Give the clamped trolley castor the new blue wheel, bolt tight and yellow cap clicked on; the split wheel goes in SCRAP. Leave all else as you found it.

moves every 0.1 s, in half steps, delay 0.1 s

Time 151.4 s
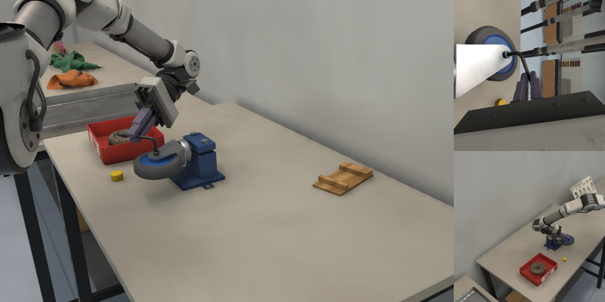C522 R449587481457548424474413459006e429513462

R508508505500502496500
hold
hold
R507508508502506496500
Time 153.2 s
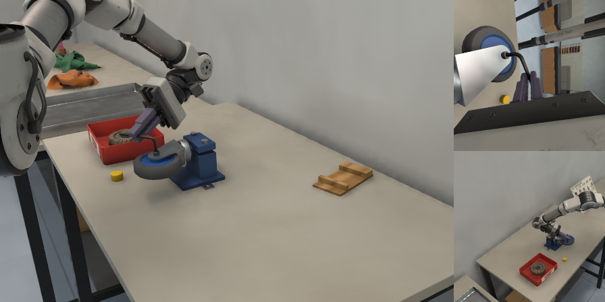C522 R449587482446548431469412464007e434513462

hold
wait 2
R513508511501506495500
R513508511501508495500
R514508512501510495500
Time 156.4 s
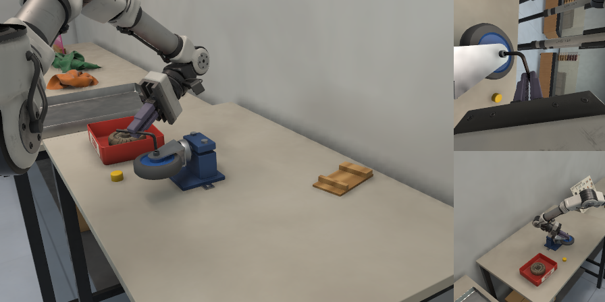C522 R449583481449549429479413455005e432509460

R550476505563484516500e468462482
R568484504575478516500e468466482
R577488505578472514500e473476486
R591492504579468511500e485492495
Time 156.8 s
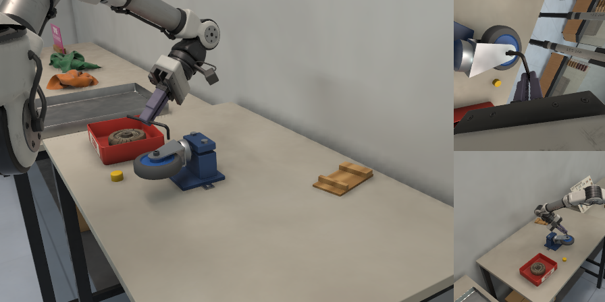C522 R458578482450568447493435424005e426502457

R605498505577466508500e503510505
R624508501569468503500e527532519
R636518498558472500500e561532517
R640526496547476497500e592526510
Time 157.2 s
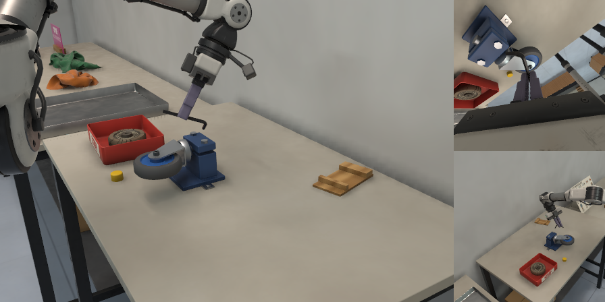C522 R478578483454586477515482403005e427503458

R641530495537480496500
R639534494535482496500
R634536495535484496500
R628538496534484494500
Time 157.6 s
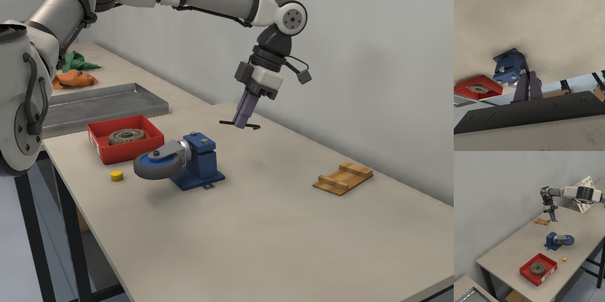C522 R507583481458591496530510405005e447508458

R622542497534482494500
R615546497535480493500
R610548497536482490500
R602550500536482490500
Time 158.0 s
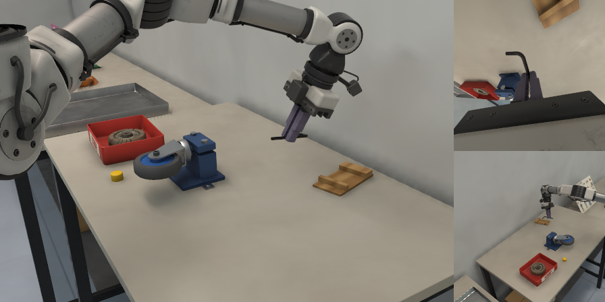C522 R532591480461591513542530414005e469516453

R598552500535482488500
R591554500535482488500
R582554500531484489500
R555550502521490492500
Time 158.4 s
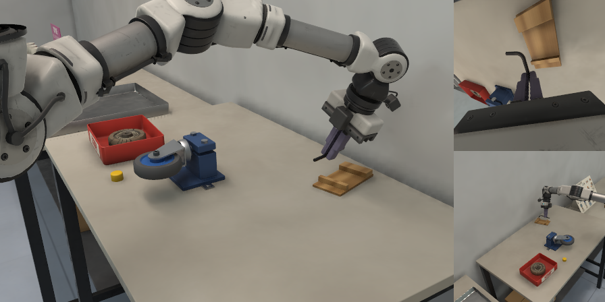C522 R552601480466589530555545429005e487525445

R527542503511494496500
R507524503
R501510502502500499500
hold
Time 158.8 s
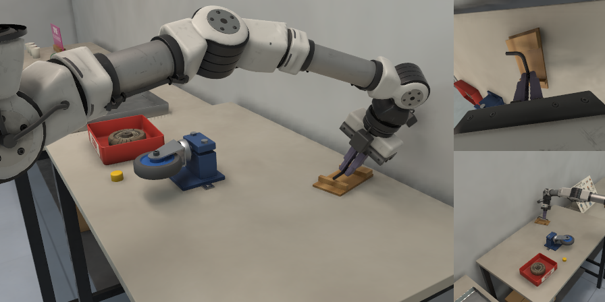C522 R560609480467587537560549437005e494533439

hold
hold
R500510500
R500520500
R500526500
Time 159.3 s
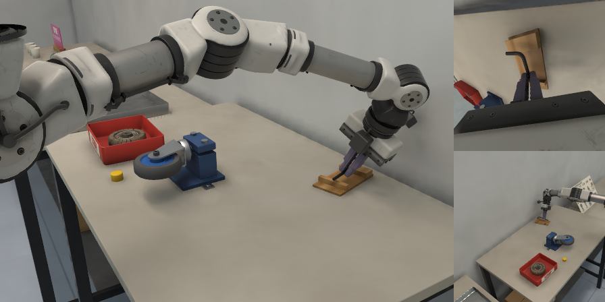C522 R560609480468587537560549437005e494533439

R500520500
hold
R501512497499500498510
R502508499499500498507
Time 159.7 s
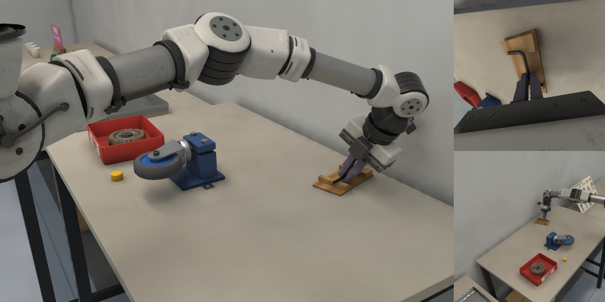C522 R560612480467587538560550437006e495536439

hold
hold
hold
hold
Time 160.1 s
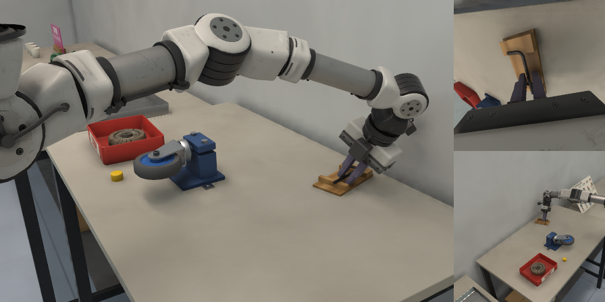C522 R560613480467587537560550437015e495536439

hold
hold
hold
hold
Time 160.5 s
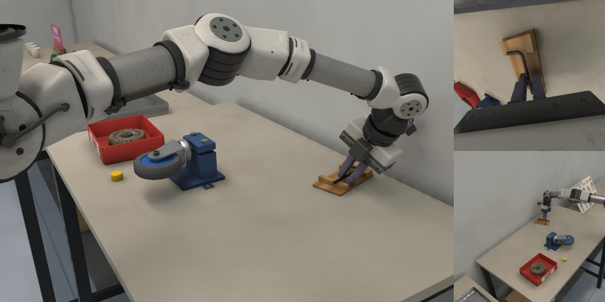C522 R560613480468587537560549437012e495536439

hold
R506488494
R509466488500500500540
R510434482499500498500
R502408485498498497500
R480388493494498494500
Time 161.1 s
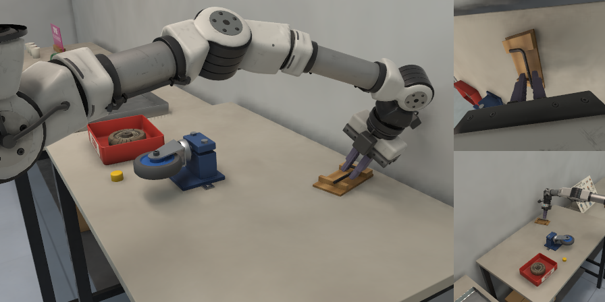C522 R562607478468587537560549437013e495532439

R453384503491500493500
R419398513490500492500e396414555
R396420517489500490500e370438568
R378450521488500491500e352466572
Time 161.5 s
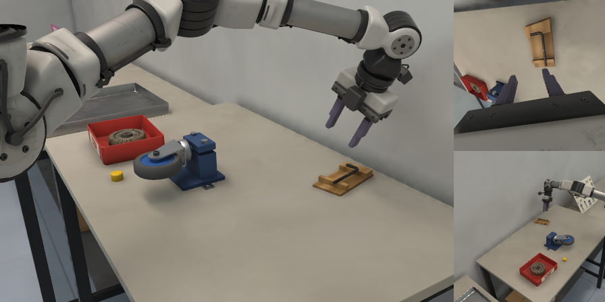C522 R553585477472590533563543435052e482515445

R369472522489500493500e346490566
R364490522490498492500e346502554
R364498522490498492500e346514543
R363500523490500492500e345520529
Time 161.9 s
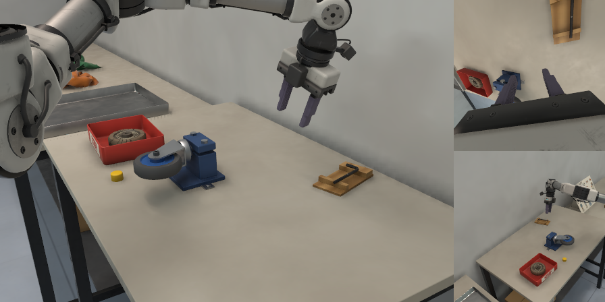C522 R528578482478594526565534432052e451510458

R362500522490500492500e349514513
R362500522490500492500
R363500521490498494500
R364500522490498494500
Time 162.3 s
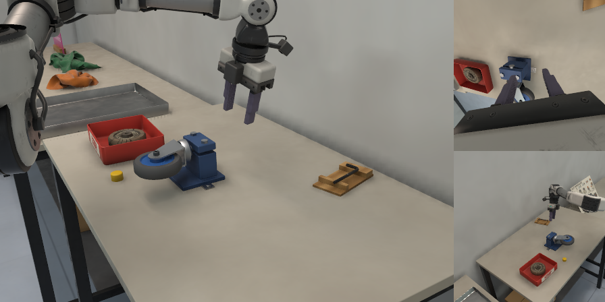C522 R500578486483596520567526430052e420513461

R364502522490500492500
R364502522490500492500
R366502521491500493500
R368512520490500494500
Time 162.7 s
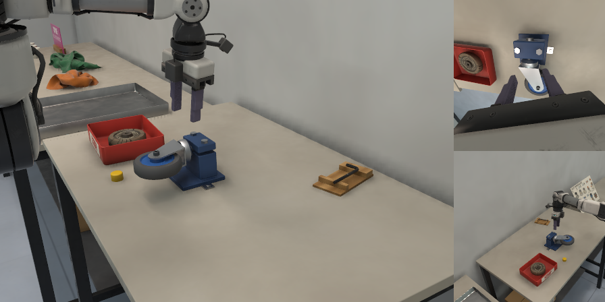C522 R473579491489598514568518429052e393514454

R372528520489500493500
R383556518489500490500
R400582515490498492500
R426602512490500492500
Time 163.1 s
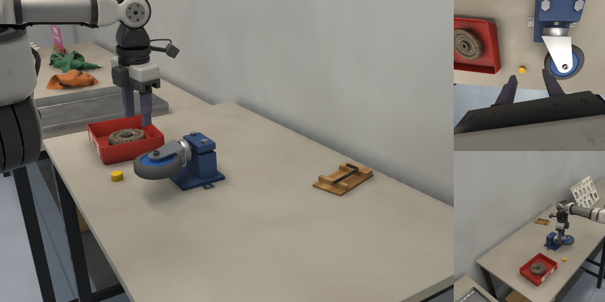C522 R447584495494600507569509428052e373520443

R449608507491500493500
R470588504494500494500
R482560501496500498500
R492528502
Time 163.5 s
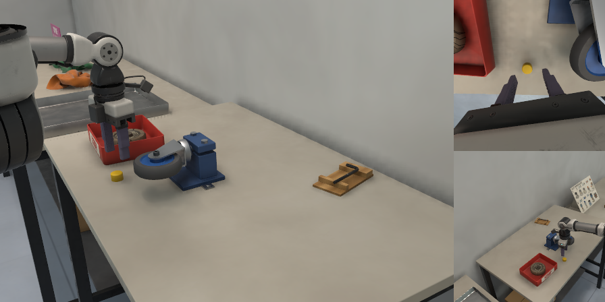C522 R435605497499600500569501428052e365532439

R497510499
hold
hold
hold
R498518501500500500494
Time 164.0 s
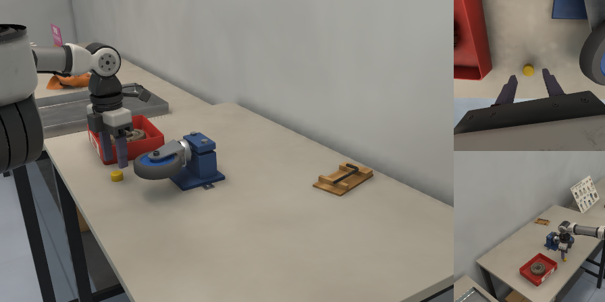C522 R433608497499600500569500427052e365534439

R497536502
R497542502
R498532501
R500518500
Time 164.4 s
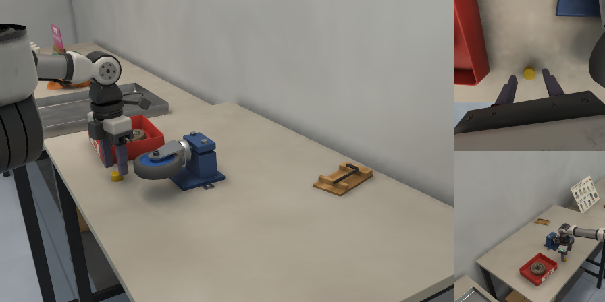C522 R433614497499600500569500427050e365537439

hold
hold
R500498500500500500460
R500498500500500500460
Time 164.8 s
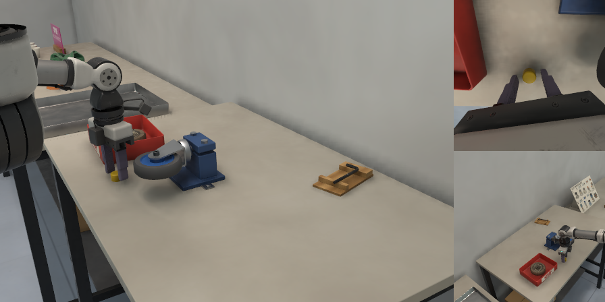C522 R433616497499600500569500427046e365538440

R500500500500500500467
hold
hold
hold
R500482500
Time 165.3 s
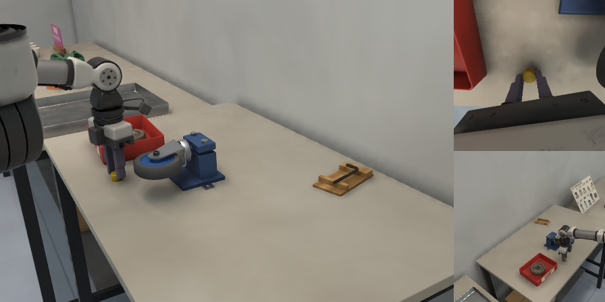C522 R433616497499600500569500427026e365538440

R502460499e498488497
R506428494
R515404486
R534390475
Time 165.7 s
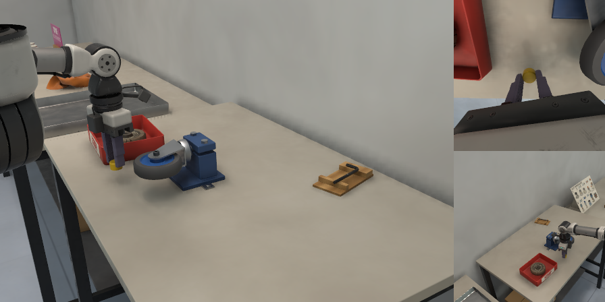C522 R434606496500600500569500428026e365535439

R554394461
R577414442
R590442432
R594478430
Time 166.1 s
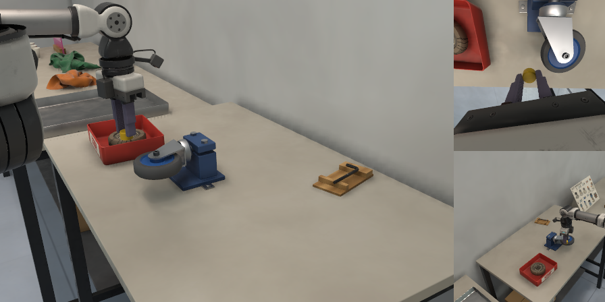C522 R446586487500600500569500428026e367523439

R582508438
R554528458
R525536480
R506526494
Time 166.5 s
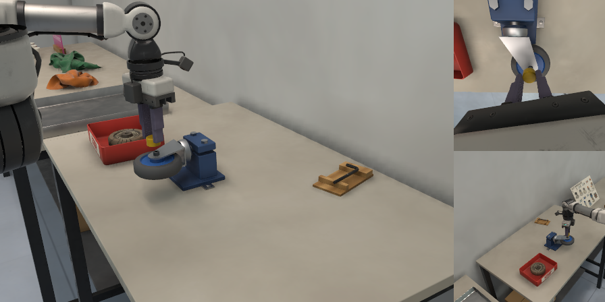C522 R460588477499600500569500427026e375521445

R500512500
hold
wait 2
R501504502
R502508503
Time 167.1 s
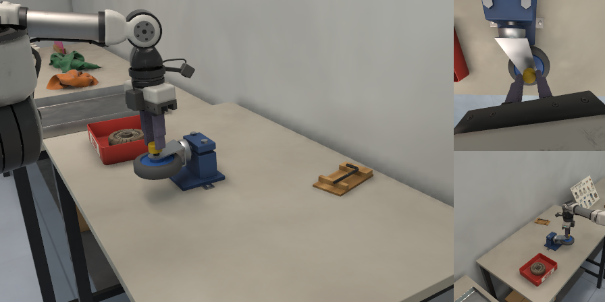C522 R461590476500600500569500428026e375522446

R502510503
R501508502
R500504500
R500502500
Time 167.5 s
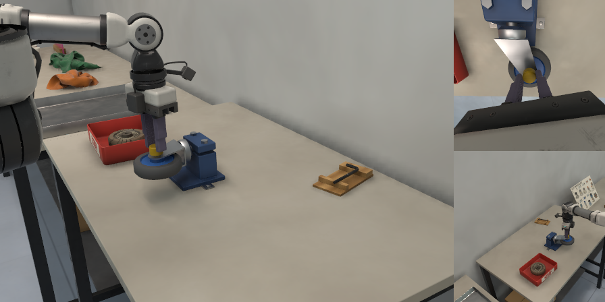C522 R461592477500600500569500428026e376523446

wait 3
R500504500
R500510500
R500514500
R500518500
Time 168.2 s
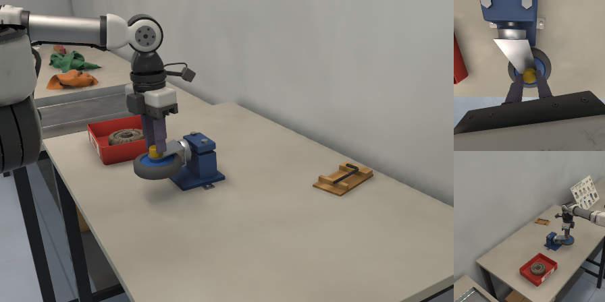C522 R461593477500600500569500428026e376523446

R500522500
R500526500
hold
R500524500
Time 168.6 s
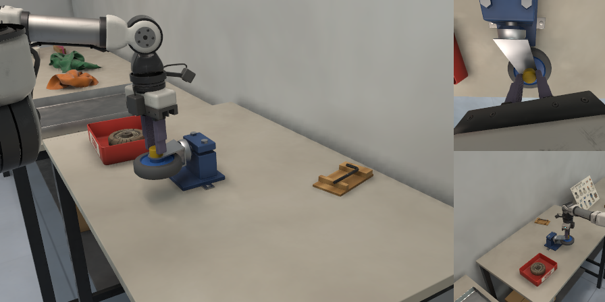C522 R461593477500600501569500428027e376524446

R500516500
R500508500
R500506500
R500504500
hold
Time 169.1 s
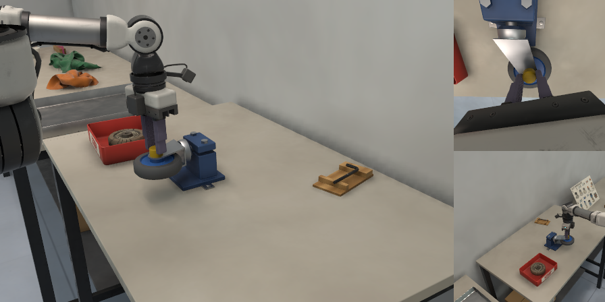C522 R461593477500600500569500428027e376523446

hold
R500498500
R500494500
hold
hold
R500496500
R500498500500500500523
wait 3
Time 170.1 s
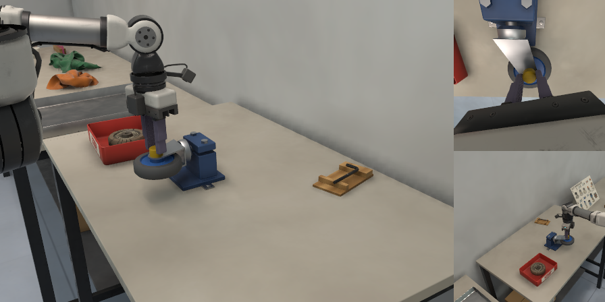C522 R461593477499600500569500428027e376523446

hold
hold
R500498500
R500484500
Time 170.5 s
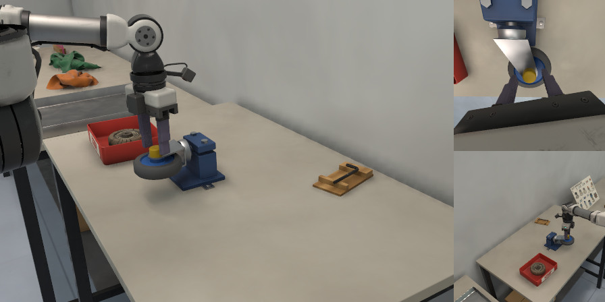C522 R461593477500600500569500428050e376523446

R500466500500500500540
R497442495500500500540
R494422485500500500540
R489408469500500500532
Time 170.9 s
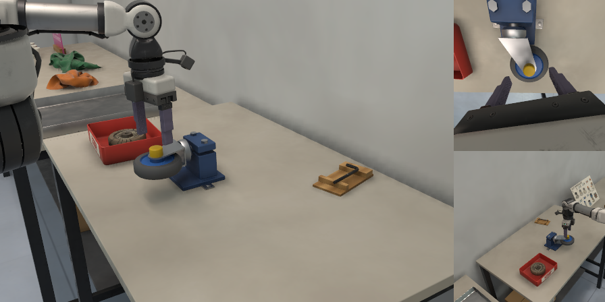C522 R461584476500600500569500428085e375520445

R485406455
R487424459
R492450470
R496478486
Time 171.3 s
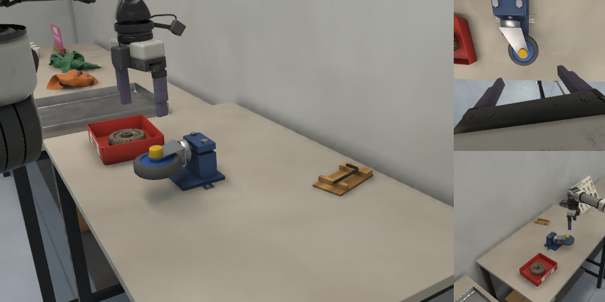C522 R458567469500600500569500428110e372511439

hold
hold
R500500500
hold
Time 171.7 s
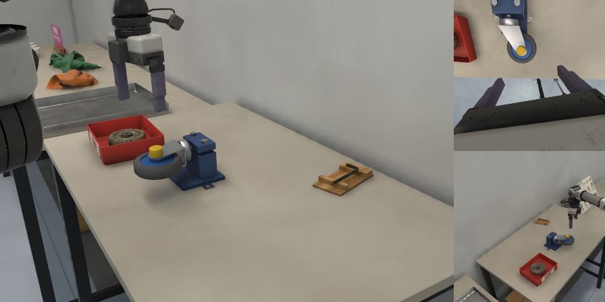C522 R458565468500600500569500428110e372510437

hold
hold
hold
hold
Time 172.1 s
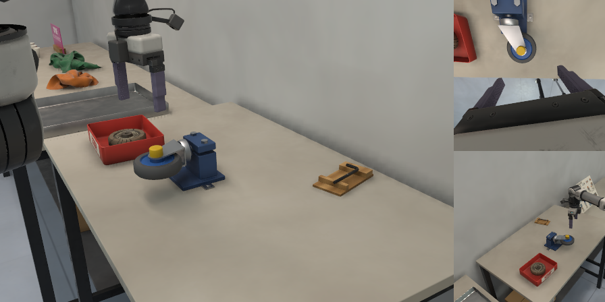C522 R458565467500600500569500428110e372510437

done
